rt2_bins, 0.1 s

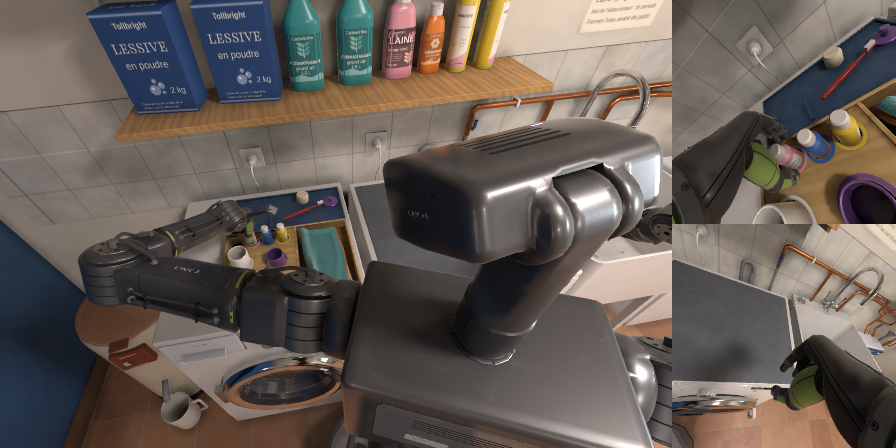R 426 -285 213, 0 18 -98, 100 1 1, 13, tips 15 27 125, 15 67 126, 6 44 74, -9 40 66, -21 39 60. L 396 563 71, 3 3 -100, -87 -50 -4, 48, tips 15 -15 124, 24 -78 126, 6 -79 126, -10 -40 66, -22 -39 59. Base. Camera -166 101 788, 67 21 -72, 26 -96 -5

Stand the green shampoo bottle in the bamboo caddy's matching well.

0 128 128 128 128 128 128 222 128 128 128 128 128 128 128 128 128 128 128 128 128 128 128 128 128 131 128 128 128 129 128 128 128 128 128 128 128 128 128 128 128 128 128 128 128 128 128 128
